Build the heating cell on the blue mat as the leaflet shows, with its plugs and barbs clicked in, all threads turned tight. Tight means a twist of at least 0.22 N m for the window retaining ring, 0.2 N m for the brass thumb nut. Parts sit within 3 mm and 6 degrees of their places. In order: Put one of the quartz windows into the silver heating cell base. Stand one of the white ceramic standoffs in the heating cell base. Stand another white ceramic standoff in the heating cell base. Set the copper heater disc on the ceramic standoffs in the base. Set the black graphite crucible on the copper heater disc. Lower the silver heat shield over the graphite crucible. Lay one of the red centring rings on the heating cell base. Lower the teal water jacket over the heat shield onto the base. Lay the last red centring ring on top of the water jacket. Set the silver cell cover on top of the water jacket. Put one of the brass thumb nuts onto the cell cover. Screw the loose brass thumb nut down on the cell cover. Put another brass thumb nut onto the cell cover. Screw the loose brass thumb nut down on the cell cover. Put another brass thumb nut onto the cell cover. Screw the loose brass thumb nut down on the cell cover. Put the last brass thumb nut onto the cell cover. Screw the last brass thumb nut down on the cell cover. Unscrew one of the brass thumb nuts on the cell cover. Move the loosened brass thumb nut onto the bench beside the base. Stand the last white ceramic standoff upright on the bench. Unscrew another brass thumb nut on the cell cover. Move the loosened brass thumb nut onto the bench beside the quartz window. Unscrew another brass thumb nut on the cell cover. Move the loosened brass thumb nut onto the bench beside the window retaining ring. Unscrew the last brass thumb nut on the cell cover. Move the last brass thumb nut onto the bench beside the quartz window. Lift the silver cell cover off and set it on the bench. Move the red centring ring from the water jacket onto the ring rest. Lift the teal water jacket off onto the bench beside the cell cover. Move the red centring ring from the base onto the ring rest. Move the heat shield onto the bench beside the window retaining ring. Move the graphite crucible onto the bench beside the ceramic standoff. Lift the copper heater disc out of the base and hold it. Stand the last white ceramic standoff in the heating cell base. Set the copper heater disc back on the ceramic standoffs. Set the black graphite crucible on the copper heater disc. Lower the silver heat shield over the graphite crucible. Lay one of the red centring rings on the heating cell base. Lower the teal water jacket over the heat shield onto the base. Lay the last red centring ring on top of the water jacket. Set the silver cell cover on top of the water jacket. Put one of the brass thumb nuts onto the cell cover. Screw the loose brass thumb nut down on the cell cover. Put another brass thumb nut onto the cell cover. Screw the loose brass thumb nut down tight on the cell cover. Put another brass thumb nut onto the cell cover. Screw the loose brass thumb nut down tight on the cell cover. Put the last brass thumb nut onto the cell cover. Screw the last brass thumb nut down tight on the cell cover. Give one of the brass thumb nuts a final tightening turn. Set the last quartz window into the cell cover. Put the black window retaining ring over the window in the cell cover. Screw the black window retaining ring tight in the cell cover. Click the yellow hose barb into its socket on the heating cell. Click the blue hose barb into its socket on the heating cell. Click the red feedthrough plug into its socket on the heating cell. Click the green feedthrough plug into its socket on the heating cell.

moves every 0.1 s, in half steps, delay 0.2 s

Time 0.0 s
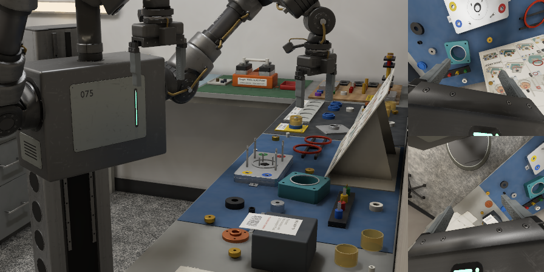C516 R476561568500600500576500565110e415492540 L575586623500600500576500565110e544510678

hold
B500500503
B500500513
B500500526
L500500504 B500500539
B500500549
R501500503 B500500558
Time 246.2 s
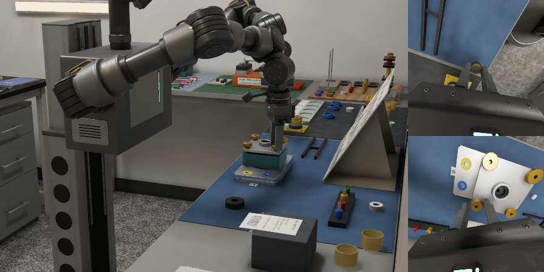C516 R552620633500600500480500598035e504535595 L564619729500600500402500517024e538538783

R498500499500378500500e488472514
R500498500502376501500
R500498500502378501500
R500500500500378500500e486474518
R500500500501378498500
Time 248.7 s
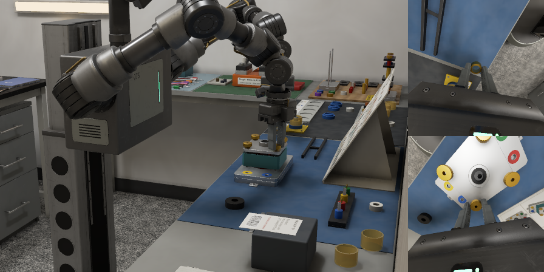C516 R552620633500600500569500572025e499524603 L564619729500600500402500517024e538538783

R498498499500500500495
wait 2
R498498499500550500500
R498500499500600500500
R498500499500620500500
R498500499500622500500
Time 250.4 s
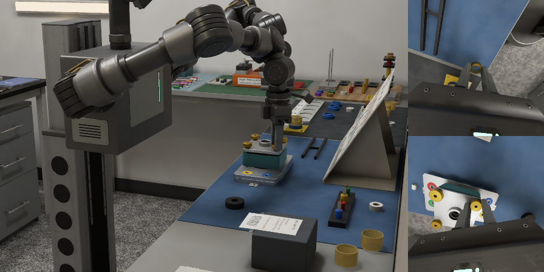C516 R552620633500600500493500400025e504535595 L564619729500600500402500517024e538538783

R498500499500622500500e499496502
R498500499500624500500e501502498
R498500499499624502500e500502500
R498500499499622502500e499500502
R498500499499622502500e501500503
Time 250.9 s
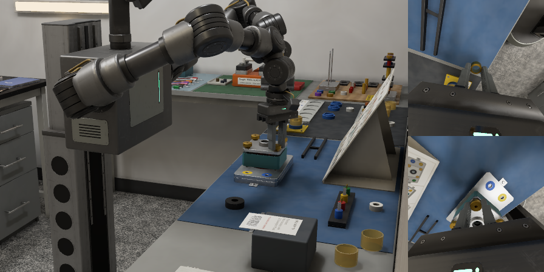C516 R552620633500600500407500463025e504536594 L564619729500600500402500517024e538538783

R498500499499622502500e501500503
R498500499500622500500e501500503
R498500499500624500500e502502501
R500500500500624500500e501500503
R500500500500616500500
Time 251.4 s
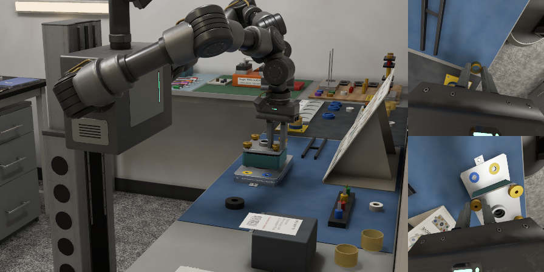C516 R552620633500600500426500567025e504536594 L564619729500600500402500517024e538538783

R500500500500576500500
R500500500500532500510
hold
R500500500500490500500
R500500500500446500500e492482508
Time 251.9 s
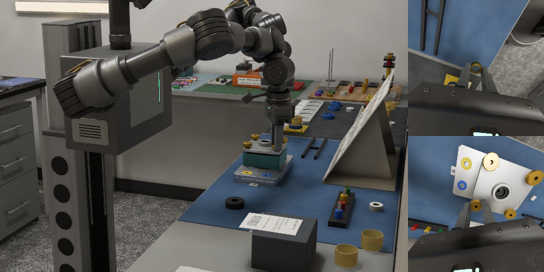C516 R552620633500600500484500599030e505537594 L564619729500600500402500517024e538538783

R498500499500404500500
R498498499500382500500
R500498500500378500500
R500498500500376500500e486470518
R498500499500376500500
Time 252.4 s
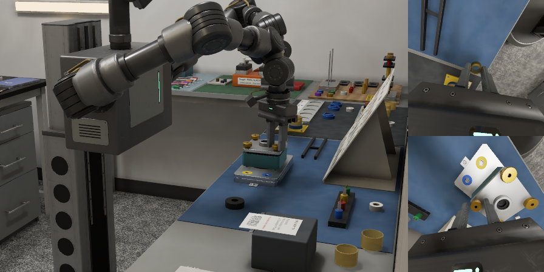C516 R552620633500600500425500566035e503532596 L564619729500600500402500517024e538538783

R498500499500376500500
R500500500500378500500e487474521
R500500500500378500500e492484514
R500498500500376500500e497496503
R500500500502378501500
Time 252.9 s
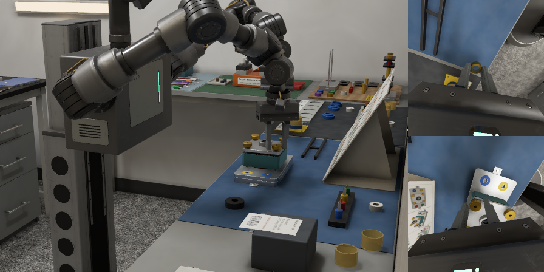C516 R552620633500600500408500461035e500526601 L564619729500600500402500517024e538538783

R501500498502378501500e498498499
R500500500501378498500e500500496
R500500500501376498500e502502496
R500500500500376500500e501502498
R500500500500378500500e500500500
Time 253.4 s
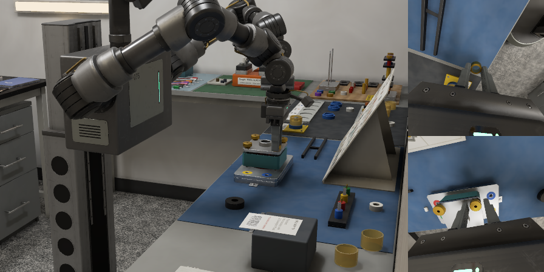C516 R552620633500600500494500400035e500526601 L564619729500600500402500517024e538538783

R497500501500378500500e500500500
R498498499500378500500e500500500
R500498500500378500500e501502498
R500500500500378500500e501502498
R500500500502376501500
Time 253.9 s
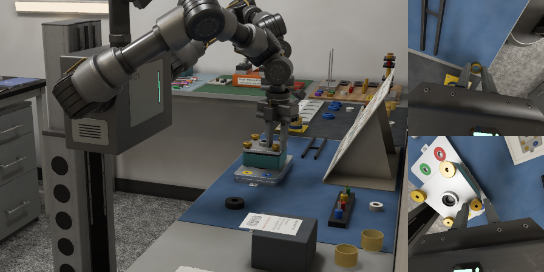C516 R552620633500600500587500451035e500526601 L564619729500600500402500517024e538538783

R500500500502378501500e497496501
R500500500500376500500
R499500497501386498487
R498498499500424500500
R498498499500468500500
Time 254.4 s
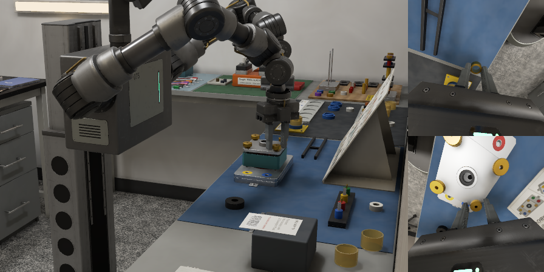C516 R552620633500600500583500556035e499524603 L564619729500600500402500517024e538538783

R500500500500492500500
hold
hold
R501500498500500500495
hold
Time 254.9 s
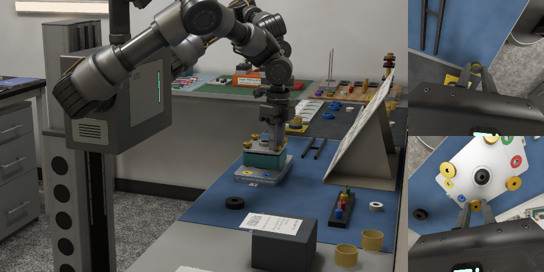C516 R552620633500600500566500575025e498523604 L564619729500600500402500517024e538538783

hold
R501500498500550500500
R501500498500600500500
R499500497500622500500
R499500497500624500500
R499500497500624500500
R498500499499622502500
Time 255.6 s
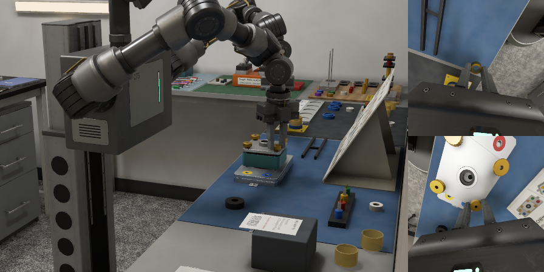C516 R552620633500600500599500516025e501527599 L564619729500600500402500517024e538538783

R498500499499622502500
R500500500500622500500
R500502500500622500500
R500502500500624500500e508518492
R500502500500622500500e503508497
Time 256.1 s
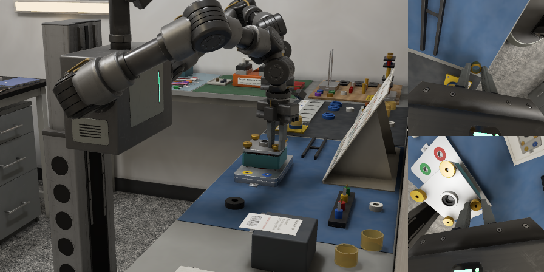C516 R552620633500600500558500419025e504535595 L564619729500600500402500517024e538538783

R500502500500622500500e500502500
R500502500500622500500e500502500
R500502500500624500500e502502501
R498502499499624502500e500500500
R498502499499622502500e499498502
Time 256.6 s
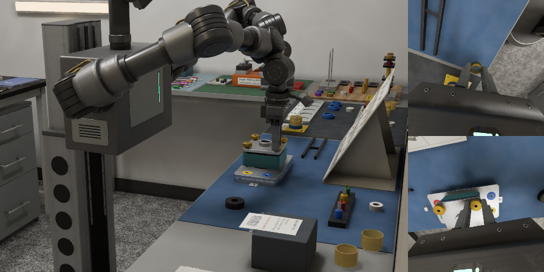C516 R552620633500600500452500412025e504536595 L564619729500600500402500517024e538538783

R498502499499624502500e500502500
R498502499500622500500e502502501
R498502499499622502500e501500503
R498502499499622502500e502502501
R498502499499624502500e499500502
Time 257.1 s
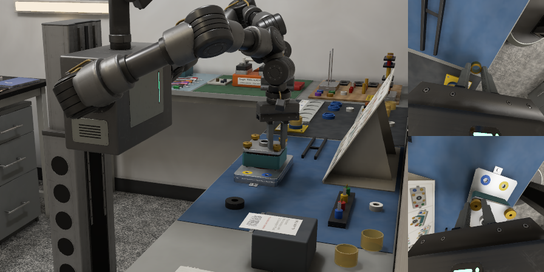C516 R552620633500600500400500505025e504536595 L564619729500600500402500517024e538538783

R498502499499624502500e500502500
R498502499499622502500e502504501
R498502499500616500500e503504499
R498502499500576500500
R498502499500532500510e498494504
